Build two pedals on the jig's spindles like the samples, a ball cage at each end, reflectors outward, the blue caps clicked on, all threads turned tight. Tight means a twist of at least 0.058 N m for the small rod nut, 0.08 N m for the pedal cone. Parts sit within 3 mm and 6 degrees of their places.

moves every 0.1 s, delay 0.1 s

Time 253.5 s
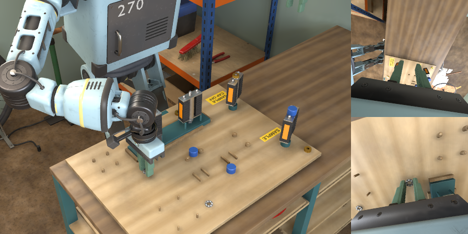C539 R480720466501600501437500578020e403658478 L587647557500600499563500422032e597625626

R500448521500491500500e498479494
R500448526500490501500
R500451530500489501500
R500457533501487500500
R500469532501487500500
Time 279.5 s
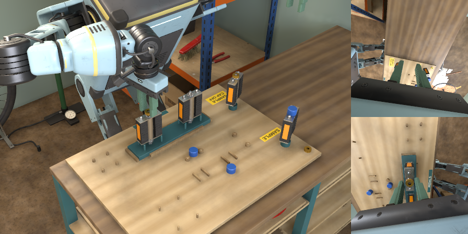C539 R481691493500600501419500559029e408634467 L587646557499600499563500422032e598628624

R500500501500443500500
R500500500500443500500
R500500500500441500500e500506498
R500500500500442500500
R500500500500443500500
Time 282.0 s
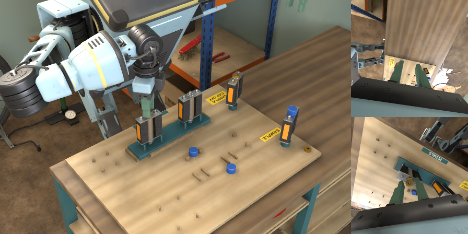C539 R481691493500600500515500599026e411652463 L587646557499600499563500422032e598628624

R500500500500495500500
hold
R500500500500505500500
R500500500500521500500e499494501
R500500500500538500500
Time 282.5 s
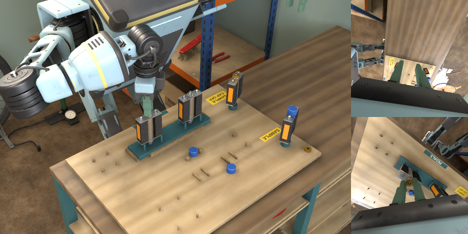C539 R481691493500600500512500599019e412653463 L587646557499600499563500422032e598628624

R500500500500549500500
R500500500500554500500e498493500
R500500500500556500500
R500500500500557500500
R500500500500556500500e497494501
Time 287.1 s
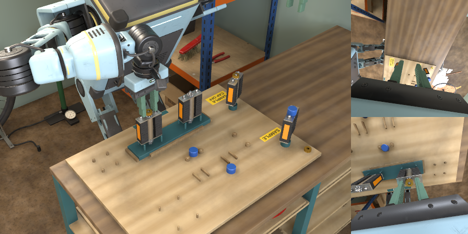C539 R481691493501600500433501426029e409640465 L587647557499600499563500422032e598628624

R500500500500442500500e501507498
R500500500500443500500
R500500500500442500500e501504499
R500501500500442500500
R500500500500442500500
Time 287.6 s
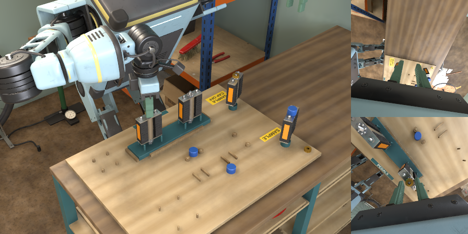C539 R481691493501600501532500405029e409644464 L587646557499600499563500422032e598628624

R500500500500442500500
R500500500500442500500e501504499
R500500500500442500500
R500500500500442500500
R500500500500443499500e500506499
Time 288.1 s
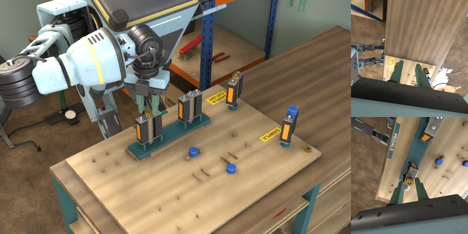C539 R481691493500600501598500482029e410647463 L587647557499600499563500422032e598628624

R500500500500443499500
R500500500500442500500
R500500500500442500500e502506499
R500500500500442500500
R500500500500445499500
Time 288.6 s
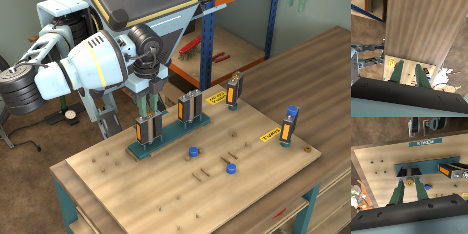C539 R481691493500600501563499577029e411651463 L587647557499600499563500422032e598628624

R500501501500454500500e500503499
R500500500500468500471
R500500500500484500500
hold
hold
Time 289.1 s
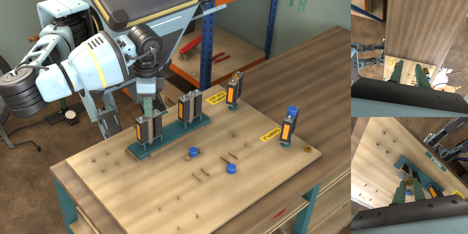C539 R481691493500600501498499600020e411652463 L587647557499600499563500422032e598628624

R500500500500505500500
R500500500500521500500
R500500500500538500500
R500500500500550500500e498493501
R500500500500555500500
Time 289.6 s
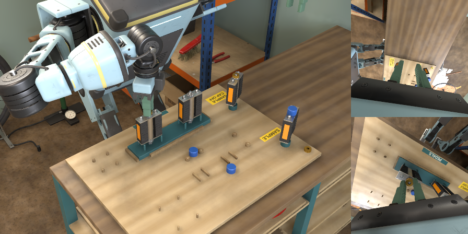C539 R481691493500600501527499596019e411652463 L587647557499600499563500422032e598628624

R500500500500558500500
R500500500500558501500e499494500
R500500500500557501500
R500500500500558500500e499492502
R500500500500558500500
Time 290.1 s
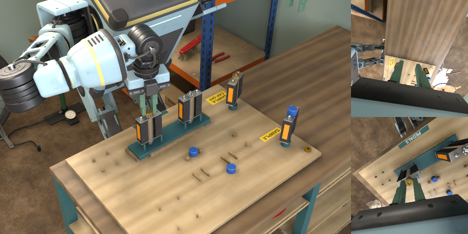C539 R481691493500600501597500526019e410649463 L587646557499600499563500422032e598628624

R500500500500558500500
R500500500500558500500e499492502
R500500500500558500500
R500500500500558500500
R500500500500558500500e499492502
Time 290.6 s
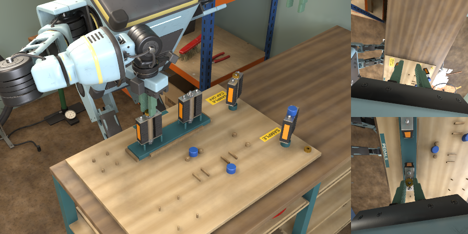C539 R481691493501600500569500428019e409645464 L587647557499600499563500422032e598628624

R500500500500557500500
R500500500500558500500
R500500500501557500500e499493502
R500500500501557500500
R500500500500558500500
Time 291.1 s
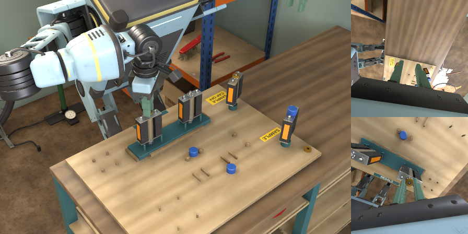C539 R481691493501600500471500404019e409642465 L587646557499600499563500422032e598628624

R500500499500559500500e498493502
R500500499500559500500
R500500499500558500500e500491503
R500500499500557500500
R500500499500558500500
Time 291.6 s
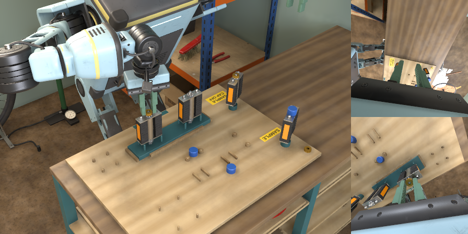C539 R481692493501600500402501480019e408638466 L587646557499600499563500422032e598628624

R500500499500558500500e499491503
R500500499500554500500
R500500500500545500500
R500500500500533500500
R500500500500517500500
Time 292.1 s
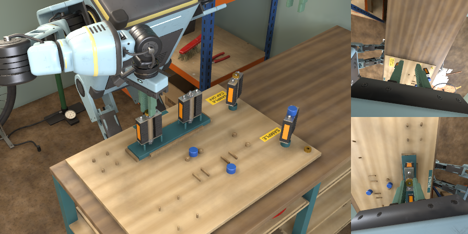C539 R481692493500600500429500571019e408634467 L587646557499600499563500422032e598628624

hold
hold
R500500500500500500510
hold
hold
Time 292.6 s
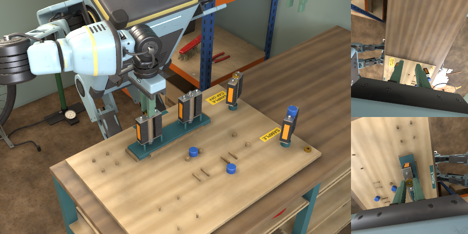C539 R481692493500600500441500580024e408634467 L587647557499600499563500422032e598628624

hold
R500500500500499500500
R500500500500487500500
R500500500500470500500e499502499
R500500500500456500500
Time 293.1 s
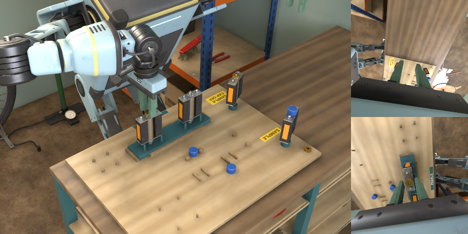C539 R481692493500600500430500572029e408634467 L587647557499600499563500422032e598628624

R500500500500447500500
R500500500500443500500e502507498
R501500500500442500500
R501500500500443500500
R500500500500443500500e500506498
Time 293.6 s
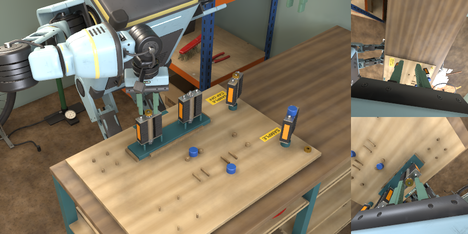C539 R481691493500600500402500481029e408638466 L587647557499600499563500422032e598628624

R499500500500442500500
R500500500500442500500
R500501500500442500500e501507498
R500501500500442500500
R500500500500442500500
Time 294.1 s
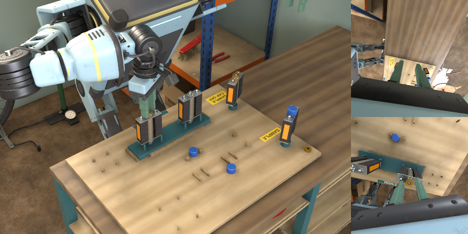C539 R481692493500600500470501405029e409642465 L587646557499600499563500422032e598628624

R500500500500443500500e502505499
R500500500500442500500
R500500500500442500500
R500500500500442500500e502505499
R500500500500442500500
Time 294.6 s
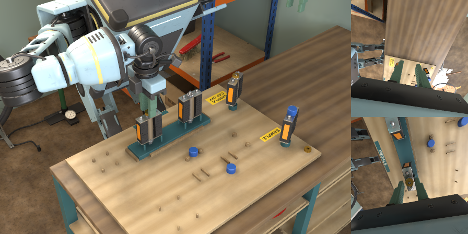C539 R481692493500600501569500427029e409645464 L587647557499600499563500422032e598628624

R500500500500442500500
R500500500500442500500e501505499
R500500500500442499500
R500500500500443499500
R500500500500443500500e502506498
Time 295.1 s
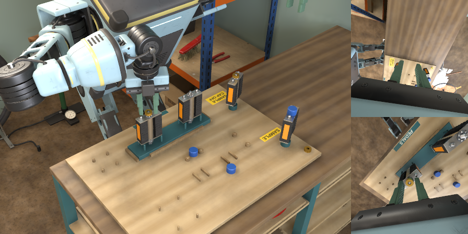C539 R481692493501600501597499525029e410648463 L587647557499600499563500422032e598628624

R501500500500443500500
R501500500500442500500
R500501500500442500500e501506499
R500500500500450500500
R500500500500460500471
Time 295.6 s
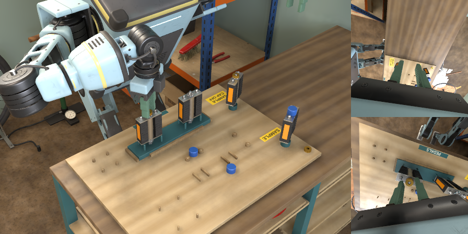C539 R481692493500600501527499596029e411652463 L587646557499600499563500422032e598628624

R500500500500476500500
R500500500500490500500
hold
hold
R500500500500513500500
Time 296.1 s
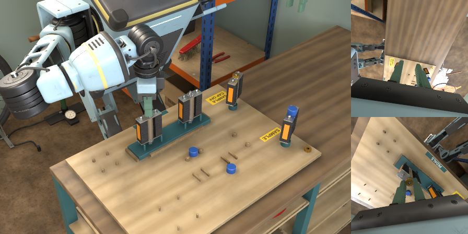C539 R481692493500600500497500600019e412653462 L587647557499600499563500422032e598628624

R500500500500530500500e496494500
R500500500500545500500
R499500500500553500500
R499500500500557500500e497493501
R500500500500557500500
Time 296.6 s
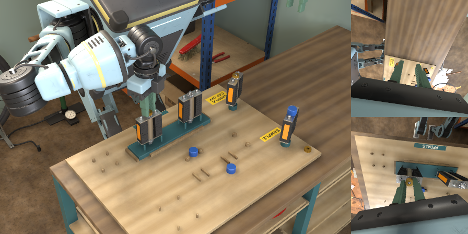C539 R481692493501600501562499578019e411651463 L587646557499600499563500422032e598628624

R500500500500558500500
R500500500500558500500e498494501
R500500500500558501500
R500500500500558501500e499492501
R500500500500558500500
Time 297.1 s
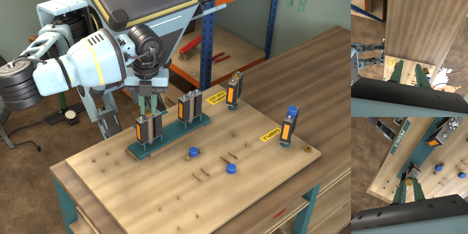C539 R481692493500600500599500484019e410648463 L587646557499600499563500422032e598628624

R500500500500558500500
R500500500500558500500e498491502
R500500500500558500500
R500500500500558500500
R500500500500558500500
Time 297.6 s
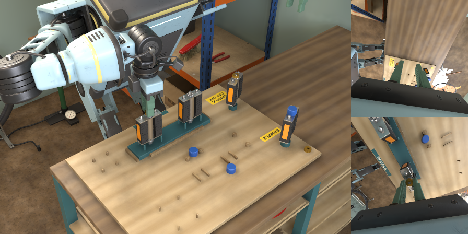C539 R481692493500600500533500406019e409644464 L587647557499600499563500422032e598628624

R500500500500558500500e499492502
R500500500500558500500
R500500500500558500500
R500500499500558500500e499493502
R500500499500558500500
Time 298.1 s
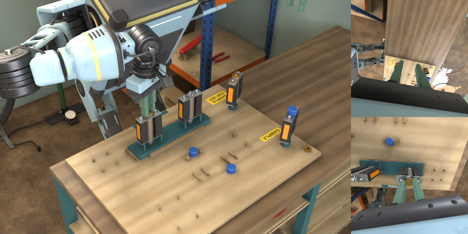C539 R481692493500600500434500425019e409641465 L587647557499600499563500422032e598628624

R500500499500558500500e499491503
R500500499500558500500
R500500499500558500500
R500500499500558500500e499491503
R500500499500557500500
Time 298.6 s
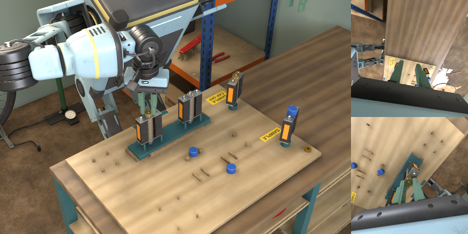C539 R481692493500600501402500522019e408637466 L587647557499600499563500422032e598628624

R500500499500550500500
R500500499500539500500
R499500499500524500500
R499500499500510500500
hold
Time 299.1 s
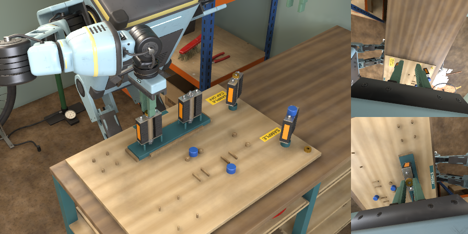C539 R481692493501600501440500580019e408634467 L587647557499600499563500422032e598628624

hold
R499500499499499500510
hold
hold
R500500500500500501500
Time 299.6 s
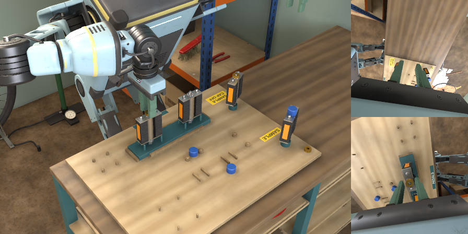C539 R481692493501600500440500580029e408634467 L587646557499600499563500422032e598628624

R501500500500495501500e501497500
R501500500500479500500
R500499500500462500500
R499500500500450500500e499506498
R500500500500445500500
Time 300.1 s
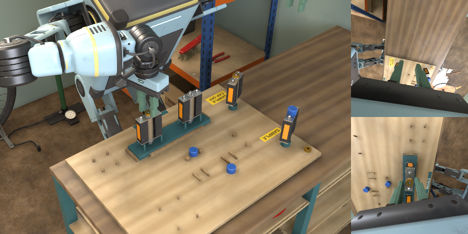C539 R481692493500600500414500551029e408635467 L587647557499600499563500422032e598628624

R500500500500442500500
R500500500500441500500e501507498
R500500500500441500500
R500500501500442500500
R500500500500442500500e501508498
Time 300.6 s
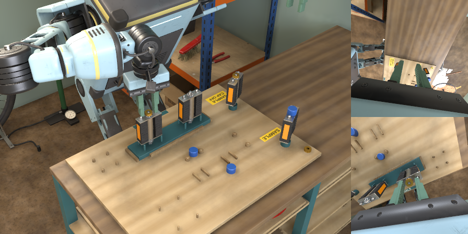C539 R481692493501600500413501450029e408639466 L587646557499600499563500422032e598628624

R500500500500441500500
R500500500500442500500e502505499
R500500500500443500500
R501500500500442500500
R500501500500442500500e502505499
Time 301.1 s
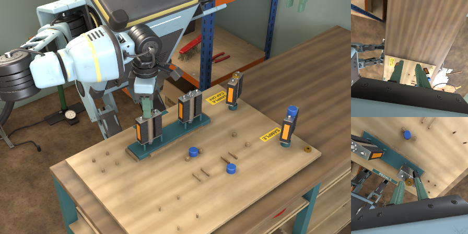C539 R481692493501600501503501400029e409643465 L587646557499600499563500422032e598628624

R500500500500442500500
R500500500500442500500
R500500500500442500500
R500500500500441500500e502505499
R500500500500442500500
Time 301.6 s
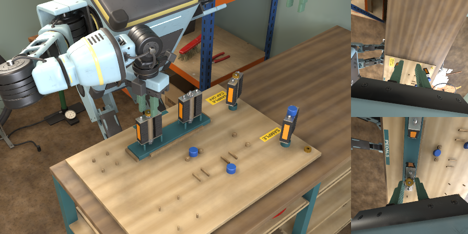C539 R481692493500600501589500455029e410647464 L587647557499600499563500422032e598628624

R500500500500446500500
R500500500500454499500e502504500
R500500500500467499471
R500500500500483500500
hold
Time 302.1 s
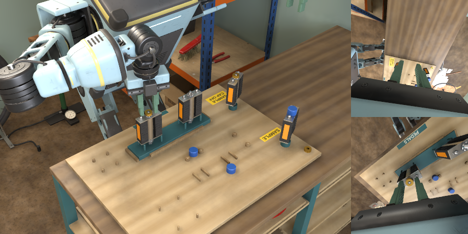C539 R481692493501600501594499533021e410649463 L587646557499600499563500422032e598628624

R500500500
R500500500500505500500
R500500500500521500500
R500500500500537500500
R500500500500548500500e498493502
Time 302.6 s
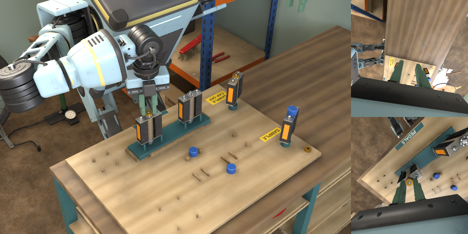C539 R481692493500600501599499515020e410649463 L587647557499600499563500422032e598628624

R500500500500553500500
R500500500500555500500
R500500500500556500500e499492502
R500500500500555501500
R500500500500556501500
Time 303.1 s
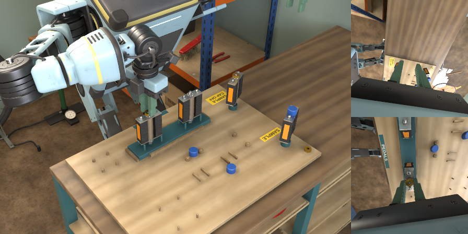C539 R481692493501600500567500426020e409646464 L587647557499600499563500422032e598628624

R500500500500556500500e500493502
R500500500500556500500
R500500500500557500500
R500500500500556500500e499493502
R500500500500556500500
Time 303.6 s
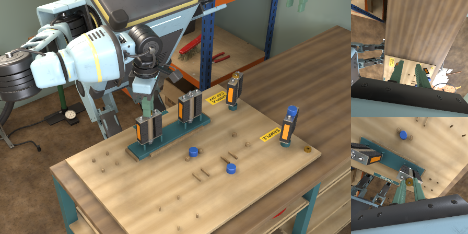C539 R481692493500600500471500404020e409643464 L587647557499600499563500422032e598628624

R500500499500556500500
R500500499500556500500e499493502
R500500499500556500500
R500500499500556500500e500491503
R500500500500557500500
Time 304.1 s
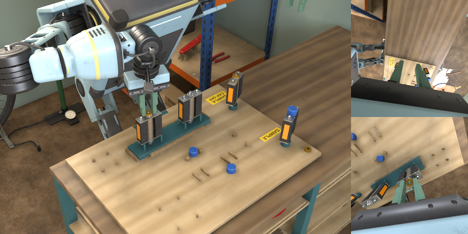C539 R481692493500600500403501476020e408639465 L587646557499600499563500422032e598628624

R500501500500556500500
R500502500500552500500e498493502
R500502500500545500500
R500501500500533500500
R500501500500517500500
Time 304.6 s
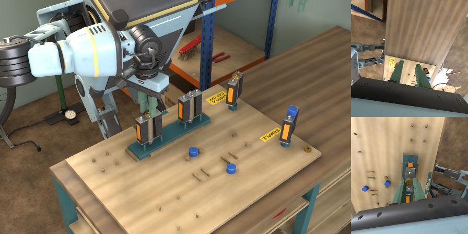C539 R481692493500600500421500561020e408635467 L587647557499600499563500422032e598628624

hold
hold
R500501500500500500510 L501506493500503500500
R500499499500499500509 L502514484500507500500
R499492497500496500500 L504526471501512500500
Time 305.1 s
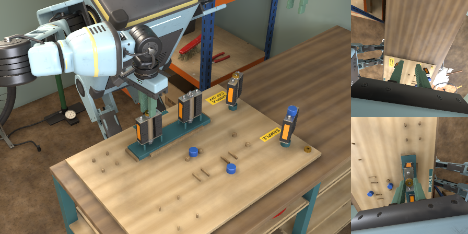C539 R481692493500600500427500568027e408635467 L587648555499600499560500420032e598628623

R498484494500491500500 L506535461500517499500e502509473
R494481486500477500500 L506540456500519500500e501510469
R490481477500462500500 L506540456500519500500
R488483471500455500500 L506540456500519500500
R487487471500454500500 L506540457499519500500
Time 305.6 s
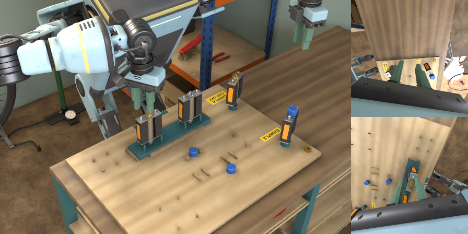C539 R478684486501600500406501533028e403635468 L590667534499600500533501406032e599634609

R487489471500453500500 L506540457499519500500
R487490471500453500500 L506539457499519500500e492514464
R487490472500454500500 L506541455500519499500
R489491475499458500500 L507542453500520499500
R491493480499467500500 L507544452499521500500
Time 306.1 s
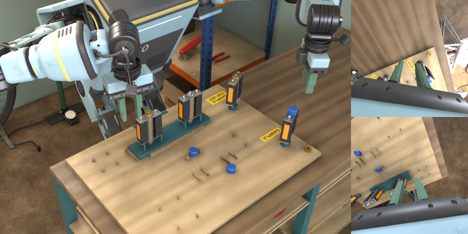C539 R471678470501600501413501452028e396641468 L594689511500600501498501400032e596642589

R494495487500478501500 L507544454499520500500
R497497492500487500500 L506543459499518500500
R499499497500494500500 L504539467499514499500
R499500499 L503532478499510499500
L502522489
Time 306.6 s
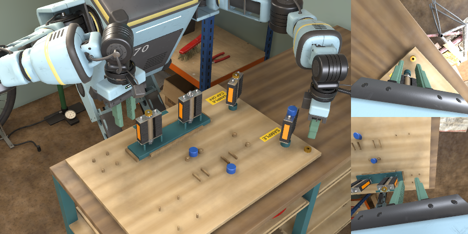C539 R469676465501600501431501428028e394642468 L597711490500600500467500406032e583656567

R500500501499500500500 L501513496
Re500497501
R500500500500500500500 L500501499500501500500
Le499497500
L500499500500500500500
